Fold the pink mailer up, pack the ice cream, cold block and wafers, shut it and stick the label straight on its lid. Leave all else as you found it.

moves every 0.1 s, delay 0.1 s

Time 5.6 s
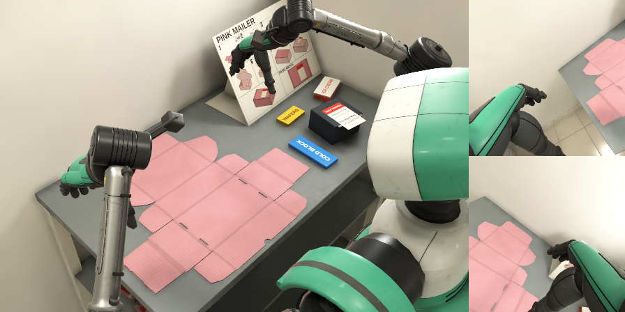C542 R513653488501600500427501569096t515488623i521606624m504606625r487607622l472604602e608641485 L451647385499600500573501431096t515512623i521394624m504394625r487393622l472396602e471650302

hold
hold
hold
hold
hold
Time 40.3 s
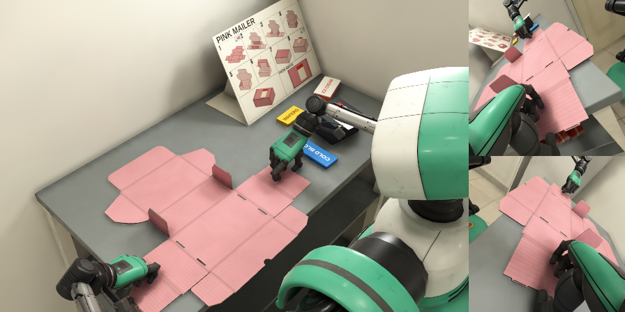C542 R539743498494600494425492434030t516515607i516577607m506544575r490540566l479539559e624693470 L449743403505600507438508422030t516484607i516423607m506456574r490460566l479461560e475684317

Rt500504499
L504500504
R496497496 L504497504
R496493495t500505498e502497502 L505492505
R494487494e502495503 L506486506
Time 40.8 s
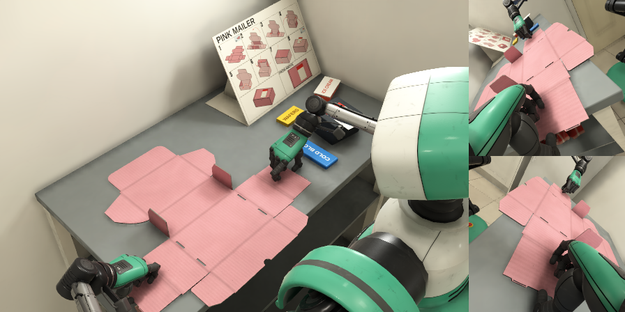C542 R539743498494600494425492434031t516514608i516577607m506544575r490540566l479539559e624692471 L449742403505600506438508422030t516484607i516423608m506456574r490460566l479461560e475683316

R493481493 L508481507
R491478490t499507496 L510478509t500495497
R489478487 L512478511t500494496
R486479484 L515479515
R483482482t499508495 L518481518t500492495
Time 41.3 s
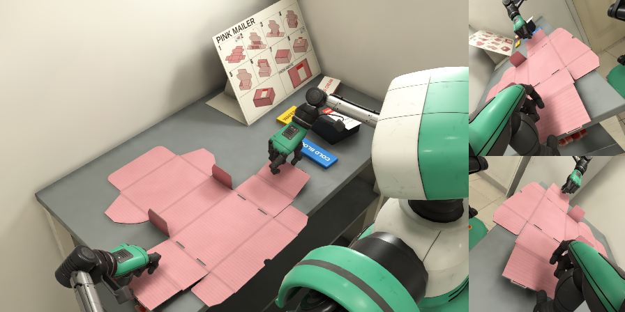C542 R537733497494600495425492434031t516514608i516577607m506544575r490540566l479539559e625689472 L450733405504600506438507422033t516488609i516423608m506456574r490460566l479461560e474680316

R482487481t499508496 L521485521t500490494
R483492483 L517489518
R486489487t500496501 L513489514t500502501
R488490486t501494502 L513490511t500506502e497497505
R490493488 L511493509
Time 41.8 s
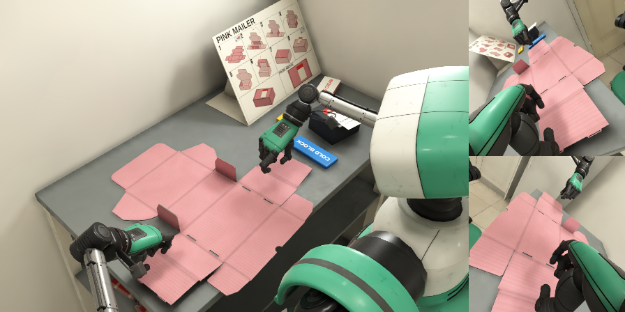C542 R530727489494600494426491434025t515521605i516577607m506544575r490540566l479539559e622690473 L458726413505600507438508422024t516479605i516423608m506456574r490460566l479461560e473680319

R494496493t501497501 L507497506t500503501
R505502506 L495503495
R517509518t500499500 L483510483
R524514525 L476514475
R524512523 L477511476
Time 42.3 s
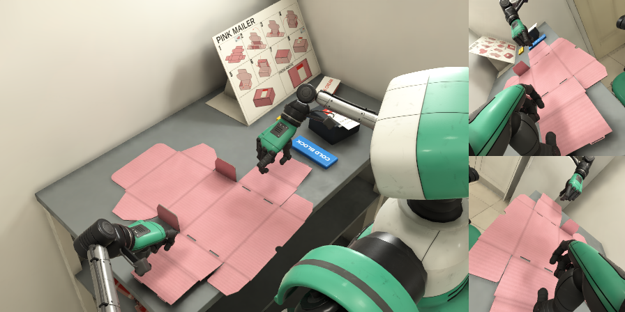C542 R532728491493600494426491434029t516517607i516577607m506544575r490540566l479539559e623690473 L456727411505600507438509422029t516483607i516423608m506456574r490460566l479461560e473680317

R518492518 L482493481
R512473512 L488474488
R506474506 L494474494
hold
hold
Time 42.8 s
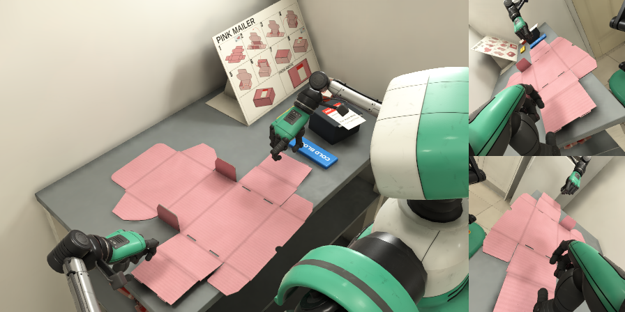C542 R539722498493600494426491434029t516517607i516577607m506544575r490540566l479539559e626687474 L450721404505600507438509422029t516483607i516423608m506456574r490460566l479461560e472677314

hold
hold
L500499500
Lt500501501i500499502m500500501
Lt501505508i500493510m499500512
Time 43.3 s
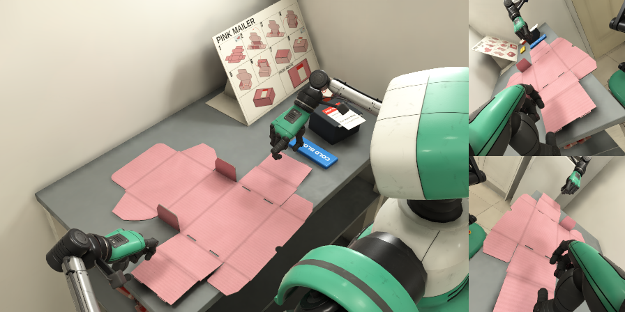C542 R538722498494600494426491434029t516517607i516577607m506544575r490540566l479539559e626687474 L450721404505600507438509422029t516483607i516423608m506456574r490460566l479461560e472677314

Lt502514515i502482516m499489533
Lt498523515i504476513m499459547
Lt499523509i506481506m501445539
Li504493502m501450519
Lt500506500i504497500m501472503
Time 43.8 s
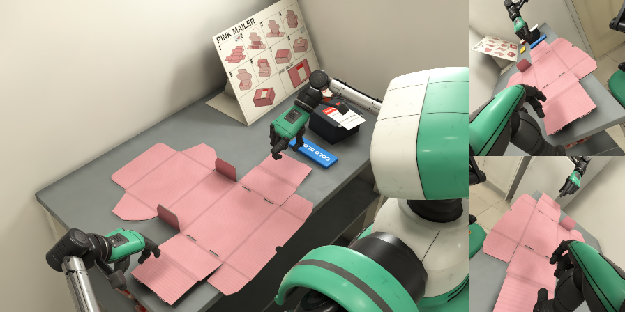C542 R538722498494600494426491434029t516517607i516577607m506544575r490540566l479539559e626687474 L450721404505600507438509422089t516508624i521396624m505413625r490460566l479461560e472677314

Lt499502499m501488499
hold
L508500508
L523500523500500501500m500499500
L536500535499500502500e499505515
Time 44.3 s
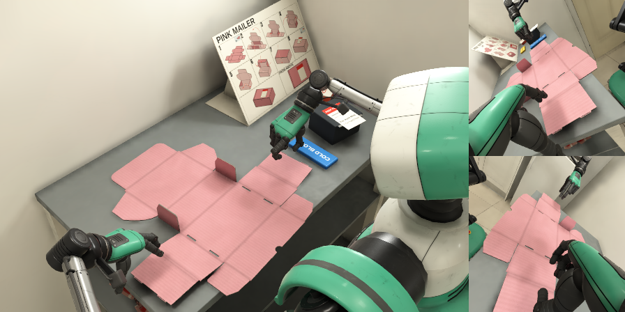C542 R538722497494600494426491434029t516517607i516577607m506544575r490540566l479539559e626687474 L452722406505600507438509422096t515512623i523395624m507394625r490460566l479461560e472678315

L541500540499499502500e498506520
L541499540500499502500e499507523
L541500540500499502500e501509526
L540500539500499502500e501508529
L541500539500499502500
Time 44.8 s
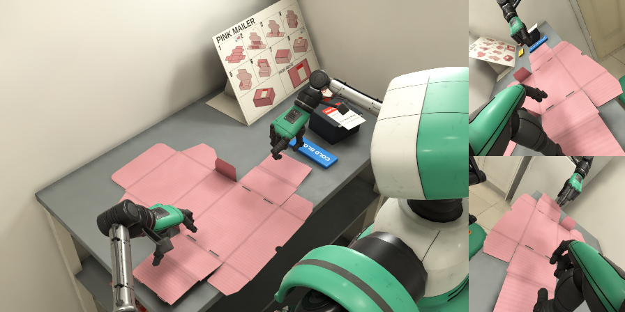C542 R538722498493600494426491434029t516517607i516577607m506544575r490540566l479539559e626687474 L471722426502600506439505421096t515512623i524394624m507394626r490460566l479461560e472682328

L541500539500500502500
L541499540500500503500
L540503539
L539507537500499502500
L532520530
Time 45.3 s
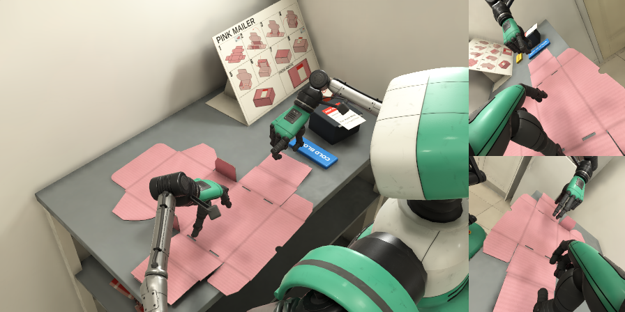C542 R538722498494600494426491434029t516517607i516577607m506544575r490540566l479539559e626687474 L491723446498600505439503421096t515512623i524394624m507394626r490460566l479461560e475685346

L520536520
R501504501 L509544509
R502513503 L503538502
R504520504 L498524497
R505523505 L494511493501502500500
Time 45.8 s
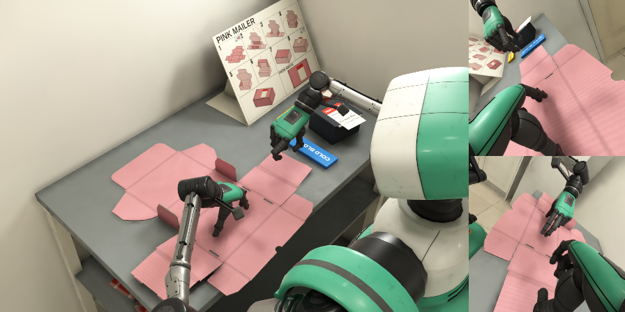C542 R539726498494600494426491434029t516517607i516577607m506544575r490540566l479539559e626688473 L499739454498600505440502420096t515512623i524394624m507394625r490460566l479461560e481692351

R505522505 L491506488500503501500
R503523505 L488506486500504500500
R502523503 L487506486500504499500
R501523502 L487506486500504499500t501502499e495497489
R500520501 L489508488t501503499m500502500
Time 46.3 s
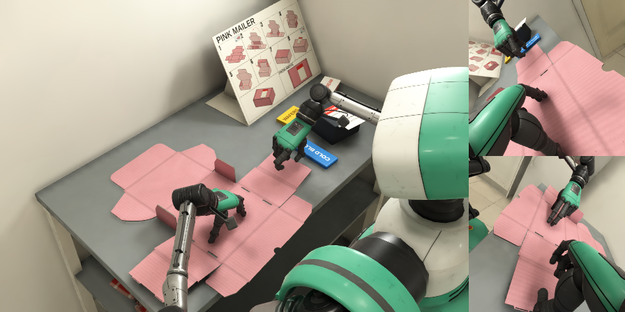C542 R541737500493600494426491434029t516517607i516577607m506544575r490540566l479539559e625691472 L495739449497600506435503424096t515510623i524394624m506392625r490460566l479461560e479691347

R499515500 L493511492
R499511500 L496512495t501503499
R499509500
R498507500 L496512495499501499500t502504498m500503501
Lt502505498
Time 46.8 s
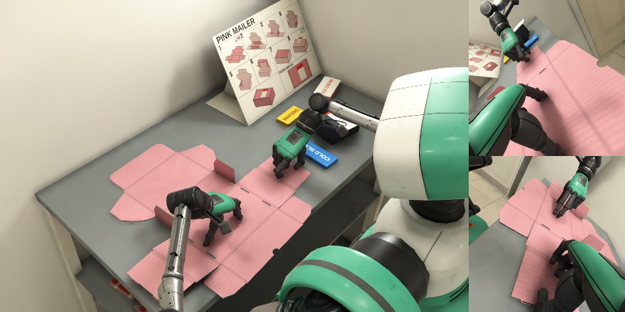C542 R541743500493600494426491434028t516517607i516577607m506544575r490540566l479539559e624692471 L494740448497600506434503425096t514511623i524394624m506392625r490460566l479461560e478690346

L496512496
hold
Lm501504501
Lt503505498
R498499500 L497512497
R498494502 L499512499m501504502
R497493513499497500500t499499500
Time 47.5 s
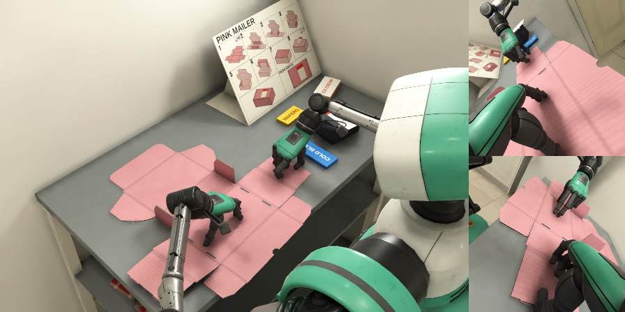C542 R541743500494600494426492434029t516517607i516577607m506544575r490540566l479539559e624692471 L494740448497600506434503425096t515513622i524394624m506394625r490460566l479461560e479690347

R497495524500494500500
R498500521500495500500t499500500
R501504512t501500500 Lm500501501
R501508504t501500500
R500508501 Lm500500501
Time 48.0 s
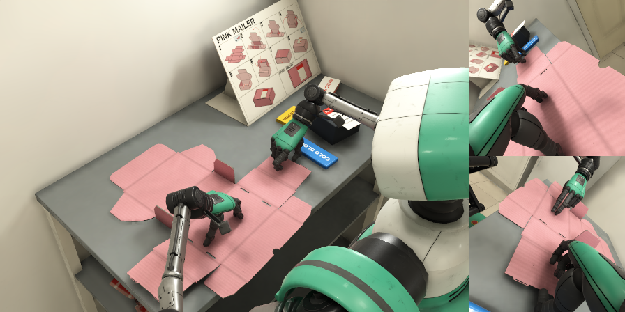C542 R541742508494600494429491430029t516516607i516577607m506544575r490540566l479539559e617690473 L494740448498600507434504425096t516514621i524394624m507395625r490460566l479461560e479690347

R497505498 Lm500500501
R496502496 Lm500499501
R494501495 Lt501502499
R493501494
R493501494 Lm500498501
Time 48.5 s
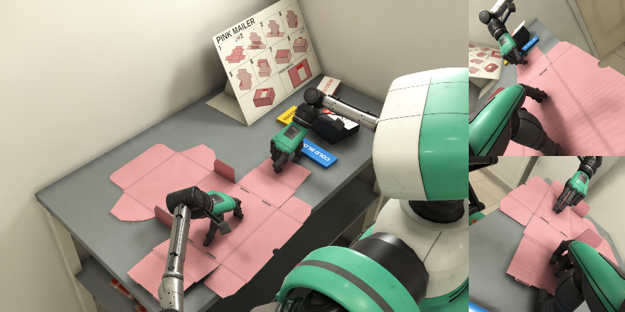C542 R541744507494600494429492430030t516515607i516577607m506544575r490540566l479539559e617691473 L494739448498600507434504425096t515514621i524394624m507396626r490460566l479461560e479690347

Rt500503499
R495502496499499500500 Lm499496501
Rt500505499
Lm499495500
Rt500505498
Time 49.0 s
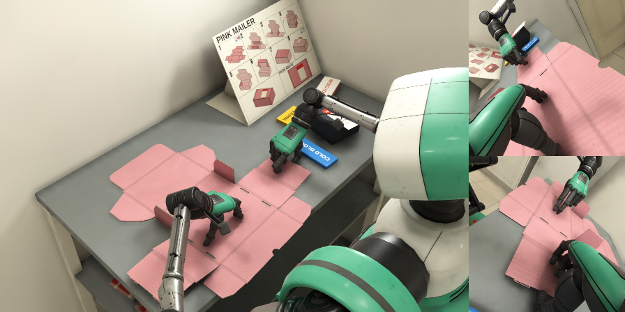C542 R540743506494600494430492430031t516514607i516577607m506544575r490540566l479539559e617691473 L494739448498600508434505425096t515515621i524394624m506396626r490460566l479461560e479691346

R495500497t500506498 Lm500494500
R496496498
R496490498e504495503 Lt501500500m500497500
R495484496e505494503
R493481493 Lt500500501
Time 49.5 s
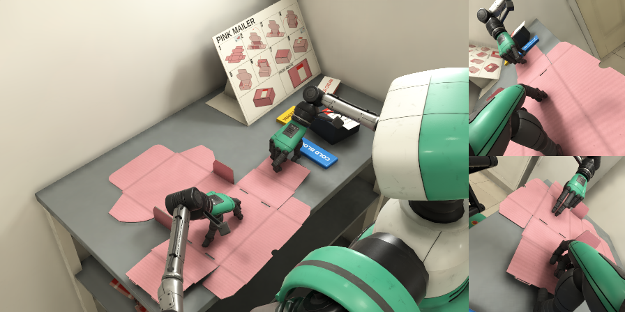C542 R540740506494600494430491429028t516517607i516577607m506544575r490540566l479539559e618689474 L494740448498600508434504425096t515517620i524394624m506392625r490460566l479461560e479691346

R490479491
R488480489
R487481487 Lt500499500m500498501
R486484485 Lt500498500
R485487484t499502499
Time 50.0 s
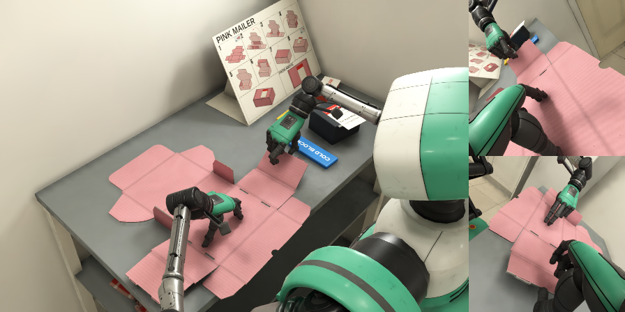C542 R536729501494600494430492429027t516518606i516577607m506544575r490540566l479539559e619688475 L494740448498600507434504425096t515517620i524394624m506393625r490460566l479461560e479690346

R484490483
R485493484t499500500 Lt500499500m500499501
R487494488
R490496490t500499500 Lm500500501
R497500499t500499500
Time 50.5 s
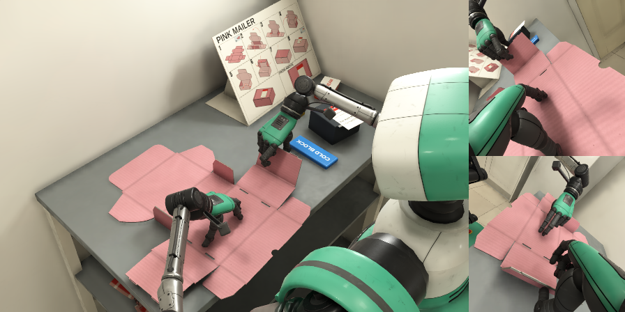C542 R530725494494600494430492429027t515518606i516577607m506544575r490540566l479539559e617689474 L494740448498600508434505425096t515516620i524394624m506392625r490460566l479461560e479691346

R510507513 Lm500501501
R519512525t501498500
R522516528
R518504524t501498500 Lm500501501
R513482517t500499500 Lt500499501m500501501
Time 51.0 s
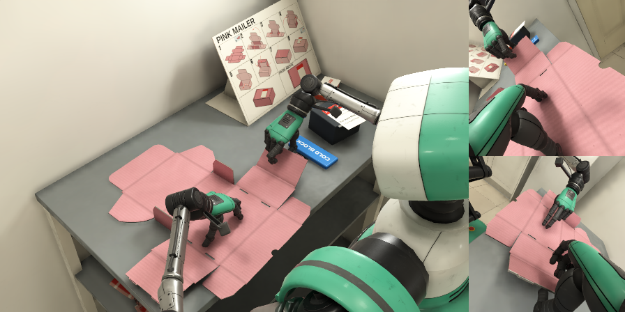C542 R538730503494600493430491429029t516517607i516577607m506544575r490540566l479539559e619688475 L494740448498600508434505425096t515517619i524394624m506393625r490460566l479461560e479691346

R507472510
R503482505 Lm500502501
hold
hold
hold
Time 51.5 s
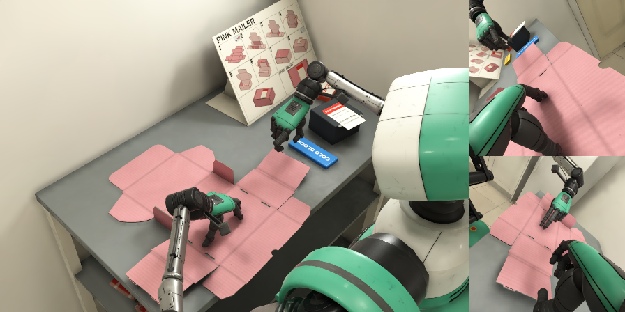C542 R540722506494600494430491429029t516516607i516577607m506544575r490540566l479539559e620685476 L494740448498600508434505425096t515517620i524394624m506393625r490460566l479461560e479691346

Lm500502502
hold
R498501501 Lm500503502
hold
R498501502
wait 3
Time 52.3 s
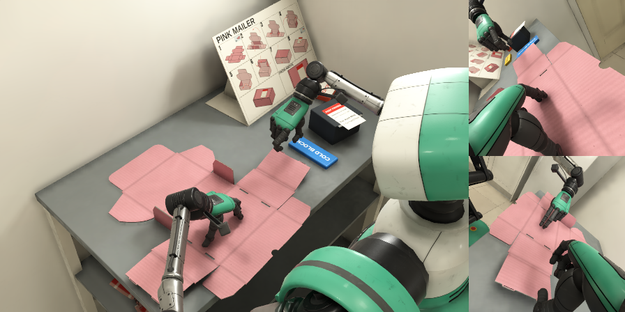C542 R539722506494600494430491429029t516516607i516577607m506544575r490540566l479539559e619685476 L494740448498600508434505425096t515517620i524394624m506393625r490460566l479461560e479691346

R499498501 L498509498
R499491501e498495497 L498501498m501504501e509500501
R499482501e495489494 L498491498498500501500t499499501e514496501
R499474500500500501500e493483493 L499480498e515489501
R500472499e493482493 L500473499t500498502m500499500e512484502
R501475499e494481494 L501474499t501497502m499498499e511483502
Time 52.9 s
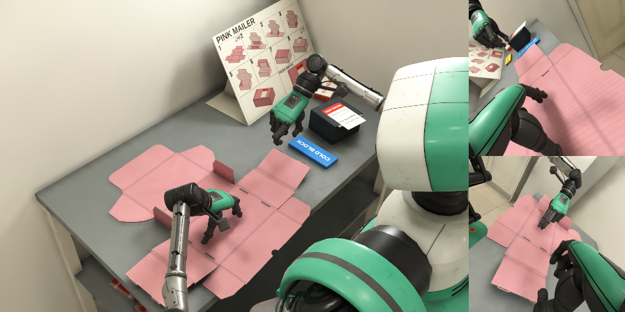C542 R539714507493600494430491429029t516516607i516577607m506544575r490540566l479539559e617679474 L494734448498600506434503425096t514516621i524394624m507397626r490460566l479461560e484687347

R501479499e494481494 L501478499m499497499e511483502
R500485500500500499500e494482494 L500485500e512484502
Re494488495 L500492500e510491502
Le507498501
hold
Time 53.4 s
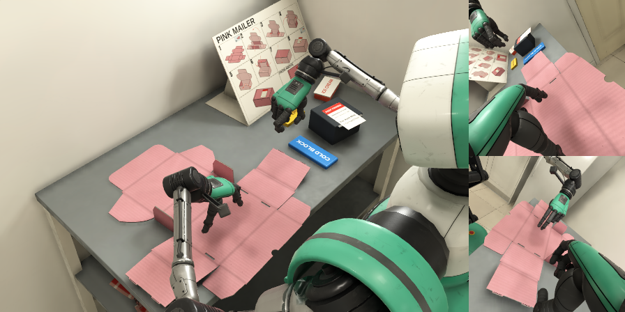C542 R539706506494600494430491429029t516516607i516577607m506544575r490540566l479539559e614672471 L494726447497600506434503425096t515513623i524394624m506394625r490460566l479461560e489681347

L499500500
L499499500500500500500
hold
L500499500 B500498502
B501489509
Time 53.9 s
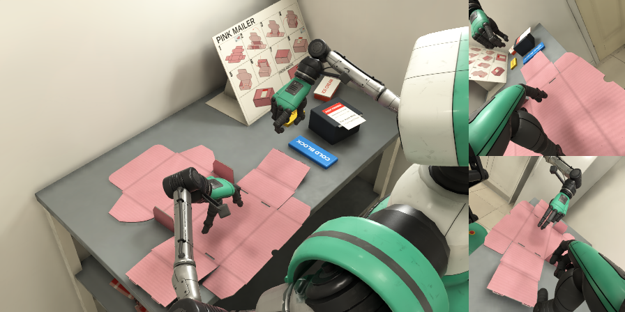C542 R539706506494600494430491429029t516516607i516577607m506544575r490540566l479539559e614672472 L494726447498600506434503425096t515513623i524394624m506394625r490460566l479461560e489682347

B503476518
B504467524
B504468523
B502479515
hold
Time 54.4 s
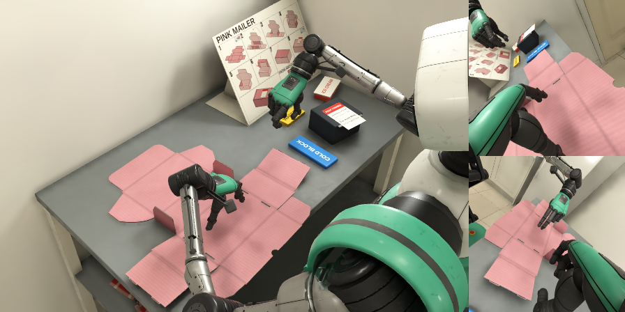C542 R539707515494600493434491425029t516516607i516577607m506544575r490540566l479539559e615672484 L497726453497600505439502421096t515513623i524394624m506394625r490460566l479461560e498682352

hold
hold
hold
hold
hold
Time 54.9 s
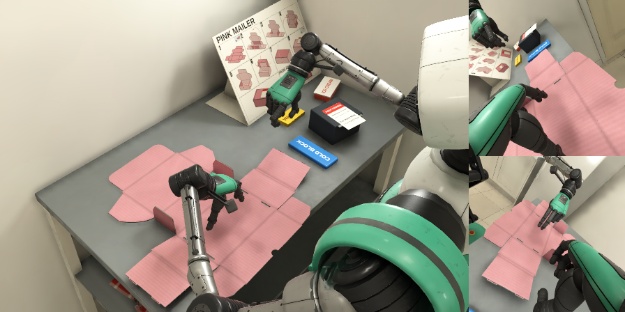C542 R537706513494600494435492425029t516516607i516577607m506544575r490540566l479539559e615672484 L496726451497600506439503421096t515513623i524394624m506394625r490460566l479461560e498682352

hold
hold
hold
Rt500500501i500501502
Rt501496508i500507510m500501511
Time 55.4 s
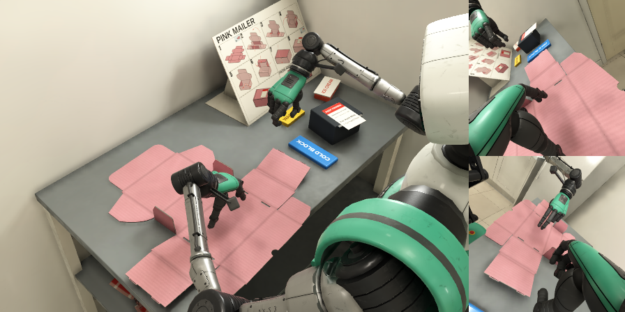C542 R537706513494600493435491425029t516516607i516577607m506544575r490540566l479539559e615672484 L496726452497600506439503421096t515513623i524394624m506394625r490460566l479461560e498682352

Rt502487515i502517517m499513533
Rt498477515i505524514m499544547
Rt499477509i506517507m500558538
Ri506507501m501548518
Rt500494499i504504499m501526502
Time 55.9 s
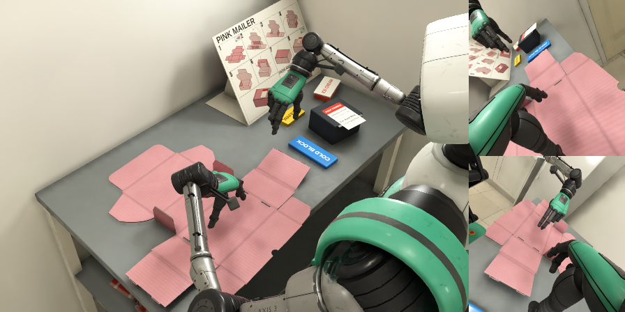C542 R538706514494600493435491425089t516492624i521603625m505590625r490540566l479539559e615672484 L496726452497600505439503421096t515513623i524394624m506394625r490460566l479461560e498682352

Rt499497499m501510499
hold
Ri500501500
hold
hold
hold
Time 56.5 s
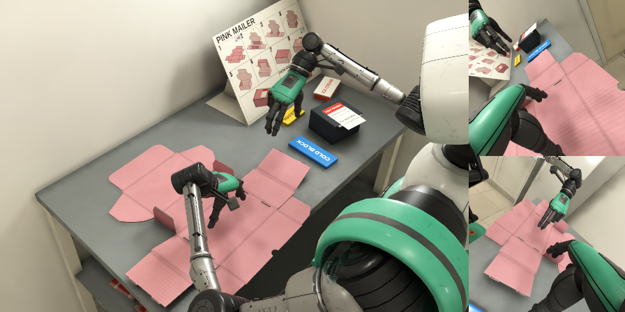C542 R538706514494600493435491425096t515487623i524606624m506606625r490540566l479539559e615672484 L496726452497600505439503421096t515513623i524394624m506394625r490460566l479461560e498682352

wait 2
R486505485 L508498488503495499500t500495502i500502501m500502500
R471511469501500500500 L516497475506489499500t500489502i500508501m500508500
R461514458 L520497466509483498500t500485501i500511501m500512500
R461512458502501500500 L520496466512480497500i500512500m500512500
R462512459 L520496466513478497500i500511500m500512500
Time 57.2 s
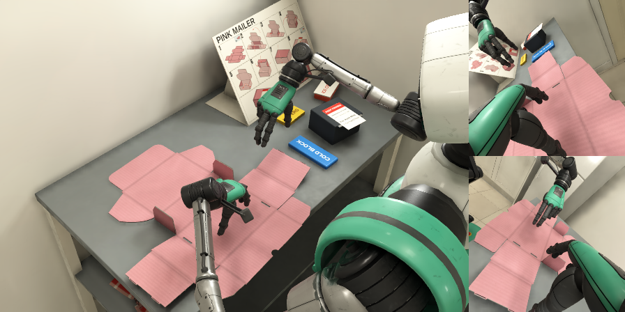C542 R526710502495600494435492425096t515487623i524606624m506606625r490540566l479539559e609677480 L502725443497599514453511412083t515502624i523404626m506403625r490460566l479461560e502686331

R463513461502500500500 L521496467513477497500i500511500m500512500
R463513462 L521497468513477497500t500499498i500510500m500512500
R463514461501500501500 L521498469513477497500t500493500i500504500m500505500
R463514461501501501500 L521500468513477497500t500494500i500504500m500504500
R463513461502501501500 L520505469513477497500e574508457
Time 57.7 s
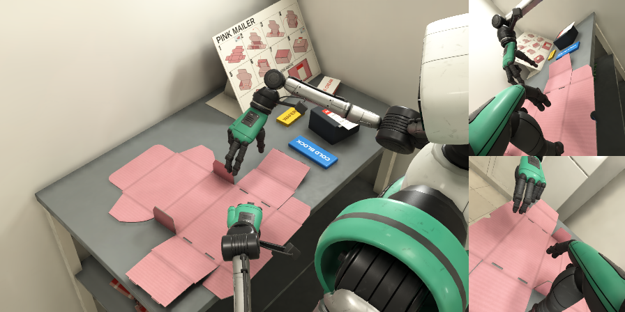C542 R508717482495600497434494425096t515487623i524606624m506606625r490540566l479539559e598681473 L513723428492593535490534407060t515493625i523418626m506418625r490460566l479461560e520689303

R462512461 L515517477513477497500t500496500e588510472
R463513461 L508529486512477498500i500502500m500502500
R464517462501500500500 L503537493512476498500t500489499i500506499m500506499r500500498l500500498
R467524466502500500500 L500539498511477498500t500499500i500501500m500501500r499500500l500499500
R475536475 L495533505508484498500t499500500i500498500m500498500l500500501
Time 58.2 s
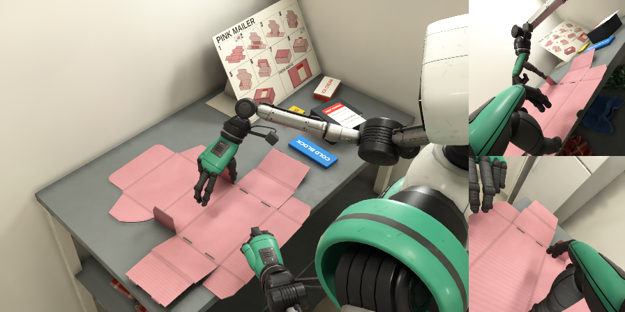C542 R489725462495600499434496425096t515487623i524606624m506606625r490540566l479539559e584681463 L518733420480584551526554420046t515484624i523423625m506423625r490460565l479461559e563693299

R486545485502501501500 L490524511505491499500t500504500r500500501l500500501
R494542494 L487513512502496500500m500498500
R498532499 L490504509t500497500i500503500m500503500
R501517501501500501500 L496492504t500494500i500503500m500503500
Rt499504501m499500501 L502484501t501483498i500508499m500508498r500500498l500500498
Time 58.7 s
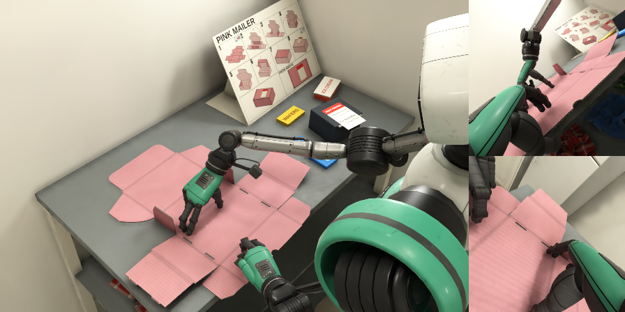C542 R483740456494600501433496426096t516484622i524606624m507606624r490540566l479539559e579682457 L514741424474581553536559428049t515486624i523421625m506421625r490460566l479461560e567696307

L501478503t500497500i500504500m500503500r499500500l501500500
R503515503500500498500t500505502 L498476508499500499500t500496500m500502500r499500500
Rt500506502m500501502 L495474514t502484497i499507499m500506499r500500499l500500499
Rt499507502 L492474518499499499500t503474494i499510498m500510497r500500497l500500497
Rt499508502 L487476523499493499500t504463487i499515496m500515495l501500497
